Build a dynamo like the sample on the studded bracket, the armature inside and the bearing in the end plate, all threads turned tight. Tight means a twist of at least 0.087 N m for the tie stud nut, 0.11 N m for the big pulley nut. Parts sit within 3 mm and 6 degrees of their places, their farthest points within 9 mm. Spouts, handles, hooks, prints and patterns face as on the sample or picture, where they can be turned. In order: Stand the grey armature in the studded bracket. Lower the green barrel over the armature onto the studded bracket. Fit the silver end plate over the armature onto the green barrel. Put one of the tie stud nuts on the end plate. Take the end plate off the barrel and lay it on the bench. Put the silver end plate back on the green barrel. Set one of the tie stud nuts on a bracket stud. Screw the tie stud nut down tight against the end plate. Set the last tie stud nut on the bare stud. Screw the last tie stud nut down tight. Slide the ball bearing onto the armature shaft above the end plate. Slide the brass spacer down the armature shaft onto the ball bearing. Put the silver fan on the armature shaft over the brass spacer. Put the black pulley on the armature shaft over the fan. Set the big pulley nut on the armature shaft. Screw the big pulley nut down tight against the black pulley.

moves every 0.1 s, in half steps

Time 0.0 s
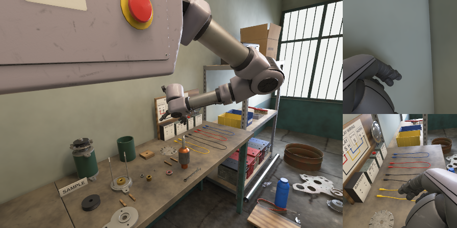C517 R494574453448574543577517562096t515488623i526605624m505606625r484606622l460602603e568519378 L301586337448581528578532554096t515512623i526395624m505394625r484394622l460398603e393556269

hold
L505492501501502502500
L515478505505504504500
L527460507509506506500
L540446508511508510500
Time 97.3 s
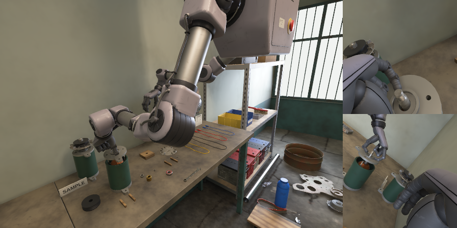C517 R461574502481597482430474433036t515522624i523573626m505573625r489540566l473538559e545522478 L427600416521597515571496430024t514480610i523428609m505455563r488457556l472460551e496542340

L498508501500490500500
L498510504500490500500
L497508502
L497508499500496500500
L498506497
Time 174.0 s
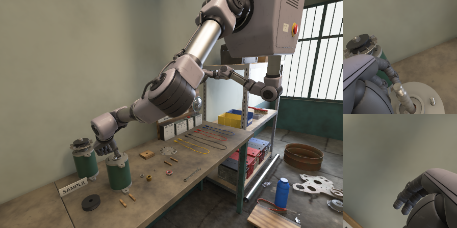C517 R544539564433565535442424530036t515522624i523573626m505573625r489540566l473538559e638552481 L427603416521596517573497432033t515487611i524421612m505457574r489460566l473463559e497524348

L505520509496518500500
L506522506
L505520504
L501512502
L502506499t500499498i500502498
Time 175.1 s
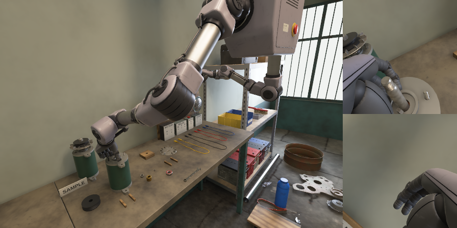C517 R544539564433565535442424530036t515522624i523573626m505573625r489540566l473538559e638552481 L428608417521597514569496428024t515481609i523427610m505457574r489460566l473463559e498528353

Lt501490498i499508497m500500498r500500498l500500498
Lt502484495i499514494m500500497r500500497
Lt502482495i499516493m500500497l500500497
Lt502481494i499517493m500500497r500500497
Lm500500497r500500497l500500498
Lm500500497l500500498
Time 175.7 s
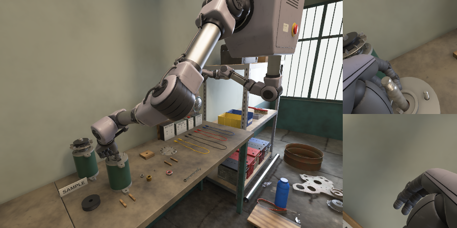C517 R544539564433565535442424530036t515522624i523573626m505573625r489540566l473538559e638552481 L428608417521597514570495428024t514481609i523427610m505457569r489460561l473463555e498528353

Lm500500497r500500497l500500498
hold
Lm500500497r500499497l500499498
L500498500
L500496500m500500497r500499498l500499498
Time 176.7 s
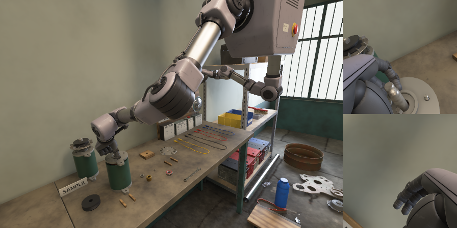C517 R544539564433565535442424530036t515522624i523573626m505573625r489540566l473538559e638552481 L428605417521597514570496428024t514480609i523427610m505456563r488457555l472461551e497526351

L497486499
L500488500
L500490500
hold
hold
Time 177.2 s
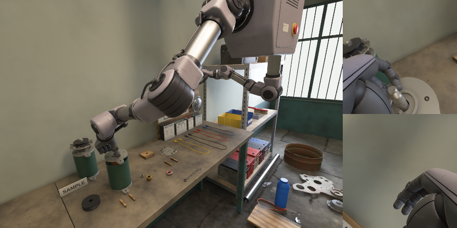C517 R544539564433565535442424530036t515522624i523573626m505573625r489540566l473538559e638552481 L428603417521597514570496428024t513480609i523427610m505456563r488457555l472460551e497525350

hold
hold
L498494501
L498490501
L498484501t505482494l500499500
L498482501
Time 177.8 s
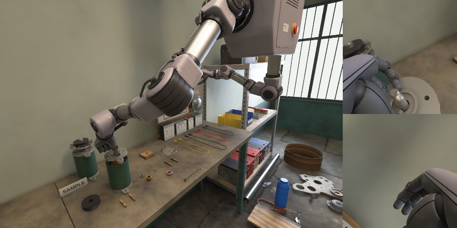C517 R544539564433565535442424530036t515522624i523573626m505573625r489540566l473538559e638552481 L428601417521597514570496428024t514480609i523427610m505456563r488457555l472460551e496524349

L501480502
L501480502
L501478502
L497476499
L499472498
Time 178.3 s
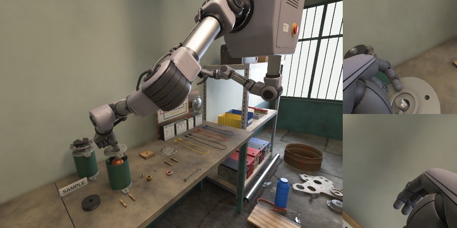C517 R544539564433565535442424530036t515522624i523573626m505573625r489540566l473538559e638552481 L428595418521597514569496428024t515481609i523427610m505456563r488457555l472460551e494519346

L499468498
L500466500
L504466502502502499500
L511466507
L525472515500502500500
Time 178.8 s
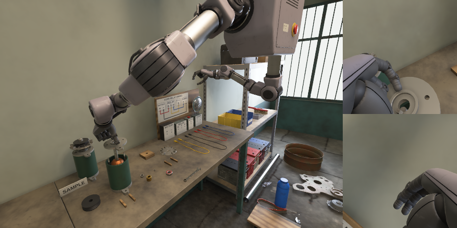C517 R544539564432565535442424530036t515522624i523573626m505573625r489540566l473538559e638552481 L430587418521597515569496428024t515481609i523427610m505456563r488457555l472460551e490510341

L540482523500504500500
L555490532500506500500
L563496534500506500500
L569498529500508500500
L570500516502508499500
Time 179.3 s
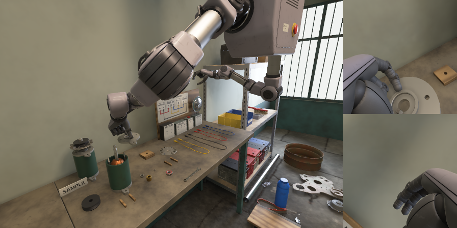C517 R544539564433565535442424530036t515522624i523573626m505573625r489540566l473538559e638552481 L445585426521597513565496424024t515481609i523427610m505456563r488457555l472460551e495511338

L566504500502508499500
L563512488499506498500
L550526479499506498500
L538540474500508500500
L526556473500508500500
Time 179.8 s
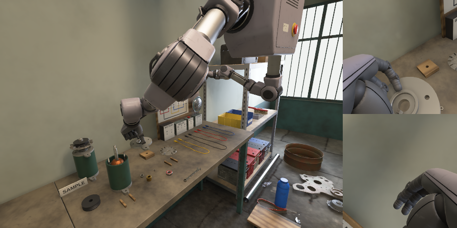C517 R544539564433565535442424530036t515522624i523573626m505573625r489540566l473538559e638552481 L458592421522597512560496420024t515481609i523427610m505456563r488457555l472460551e502511333

L517564474500508500500
L512568474502506499500
L510572470500506500500
L512572469500508500500
L511572472500508500500
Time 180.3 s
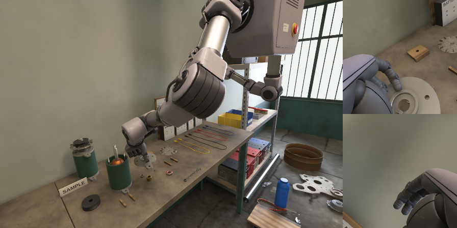C517 R544539564433565535442424530036t515522624i523573626m505573625r489540566l473538559e638552481 L462610414524597511554496416024t515481609i523427610m505456563r488457555l472460551e512522337

L511570472500506500500
L511570472500506500500
L511568472498508501500
L508568474498508501500
L506564480
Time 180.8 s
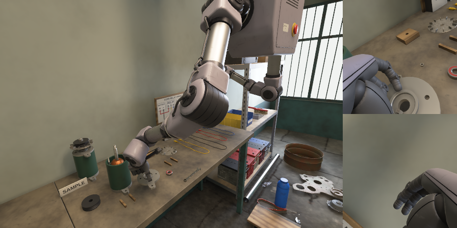C517 R544539564433565535442424530036t515522624i523573626m505573625r489540566l473538559e638552481 L465629407524597510549496413024t515481609i523427610m505456563r488457555l472460551e516531344

L507558484499504498500
L503554489
L500544496
L499536498
L500528500
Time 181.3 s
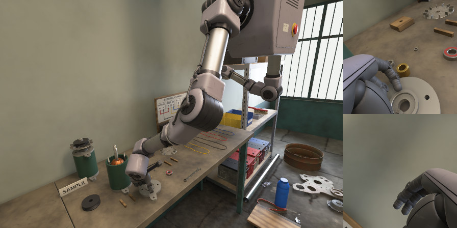C517 R544539564433565535442424530036t515522624i523573626m505573625r489540566l473538559e638552481 L465641405525596509548496412024t515481609i523427610m505456563r488457555l472460551e516537353

L499518498
L500512500
L499506498
L500506500
hold
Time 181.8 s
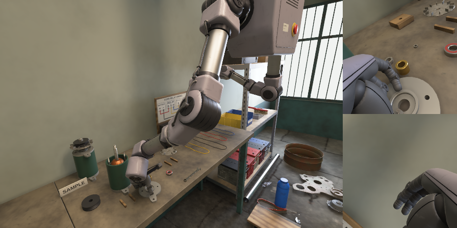C517 R543539564433565535442424530036t515522624i523573626m505573625r489540566l473538559e638552481 L465643406525596509548496412024t515481609i523427610m505456563r488457555l472460551e515539356

hold
hold
Lt503486496i499513495
Lt501495499i500505499
Lt500501500i500500501
Li500499500
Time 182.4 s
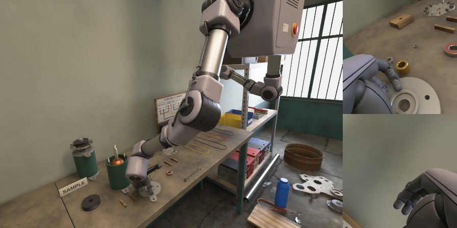C517 R544539564433565535442424530036t515522624i523573626m505573625r489540566l473538559e638552481 L465643406525596509548496412025t516482609i523427610m505456563r488457555l472460551e515539356

Lt500501500i500498500
Lt500501500i500498500
Lt500504500i500496500
Lt500506503i501494503m500501503r500501503l500501502
Lt500504503i501493504m500501507r500503506l501502505
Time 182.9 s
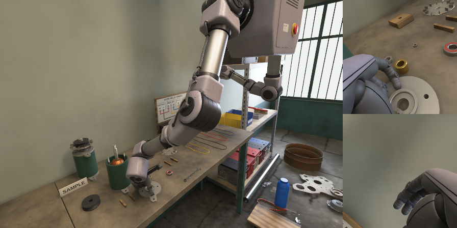C517 R544539564433565535442424530036t515522624i523573626m505573625r489540566l473538559e638552481 L465643406525596509548496413031t516486610i524423610m505456564r488457557l472460552e515539356

Lt500502502m500502507r500503506l501503506
Li500495503m500500506r500502506l500502505
L502504499i500495503m500499505r500500505l500500504
L500504500i500495503
Lt499501500i500494502r500500502
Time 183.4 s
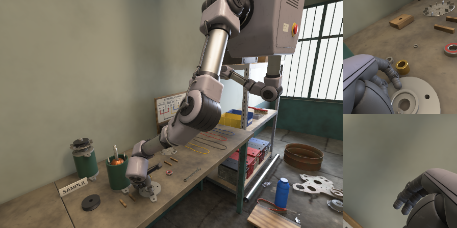C517 R544539564433565535442424530036t515522624i523573626m505573625r489540566l473538559e638552481 L465643406525596509548496412033t516487611i524422612m505456573r489460565l473462559e515539356

L499502503498500501500m500500501l500500501
L499500503t500499500
L498498504
L491498505
L484498508
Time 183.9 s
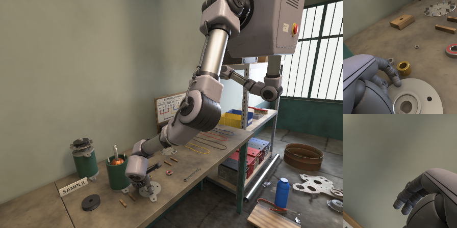C517 R544539564433565535442424530036t515522624i523573626m505573625r489540566l473538559e638552481 L464642406524597509548496412035t515486611i524417614m505456574r489460566l473462560e515539356

L480498510i500500501
L483500510i500501500
L490500511t500500499i500503499
L497500511i500504498
L502500511
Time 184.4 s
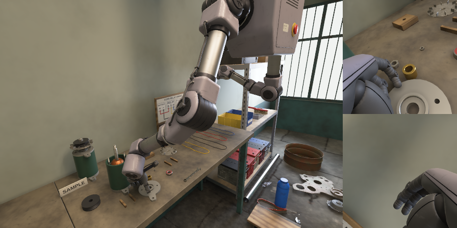C517 R544539564433565535442424530036t515522624i523573626m505573625r489540566l473538559e638552481 L461642409524597508548496412034t515487611i524420613m505456574r489460566l473462560e513540359

L505500509
L509500499
L516500488t500500501
L516500481
L515502482
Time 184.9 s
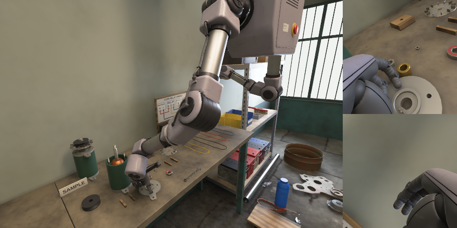C517 R544539564433565535442424530036t515522624i523573626m505573625r489540566l473538559e638552481 L464642407524597508548496412033t515487611i524421612m505456574r489460566l473462560e515539356

L507504489
L504506495
L502506496
hold
hold
L502500499i500501501
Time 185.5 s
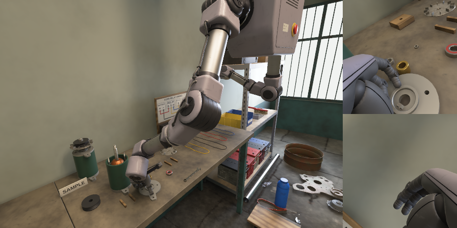C517 R544539564433565535442424530036t515522624i523573626m505573625r489540566l473538559e638552481 L465643406524597509548496412034t515487611i524420612m505456574r489460566l473462560e516539356

L502496499
L498494504
L492494507i500502500
L485494514i500501500
L480498517
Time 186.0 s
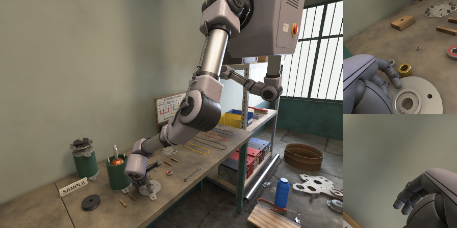C517 R544539564433565535442424530036t515522624i523573626m505573625r489540566l473538559e638552481 L463641407524597509548496412033t515487611i524421613m505456574r489460566l473462560e515539356

L482500516
L486502515
L494502513
L500500512
L503500510
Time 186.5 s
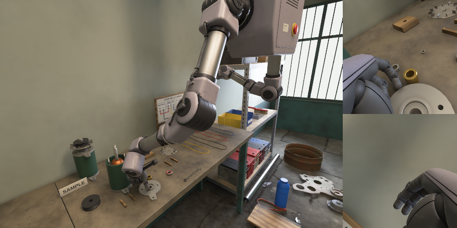C517 R544539564433565535442424530036t515522624i523573626m505573625r489540566l473538559e638552481 L460642411524597508548496412033t515487611i524421613m505456574r489460566l473462560e513540360

L505500509
L508500502
L514500492
L516500481
L515500479
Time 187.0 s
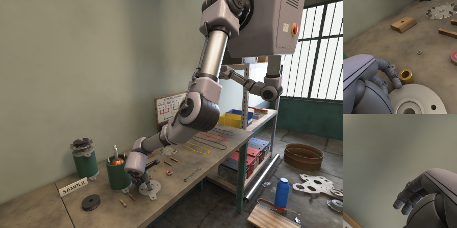C517 R544539564433565535442424530036t515522624i523573626m505573625r489540566l473538559e638552481 L463641410524597508548496413033t515487611i524421613m505456574r489460566l473462560e515540358

L511504484
L506506491
L502508496
L502506499
L500504500
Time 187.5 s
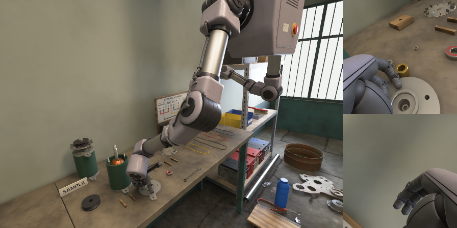C517 R544539564433565535442424530036t515522624i523573626m505573625r489540566l473538559e638552481 L465643408524597509548496412033t515487611i524421612m505456574r489460566l473462560e516540357

Li500499500
hold
hold
Lt500497497i500503498
Lt500495497i499504498
Li500504498
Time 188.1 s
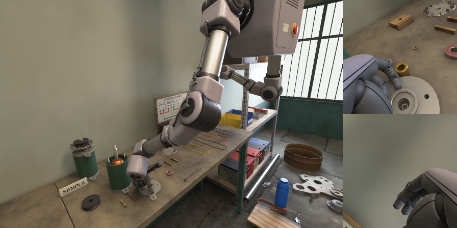C517 R544539564433565535442424530036t515522624i523573626m505573625r489540566l473538559e638552481 L465643408524597508548496412028t515483609i524424610m505456574r489460566l473462560e516540357

Lt500496499i500503499
Lt500495500i499505500
Lt500495500i499505500
Lt500498500i500501500
Lt501494498i500506497m500500499r500500499l500500499
Lt501487496i499512495m500500497r500500497l500500497
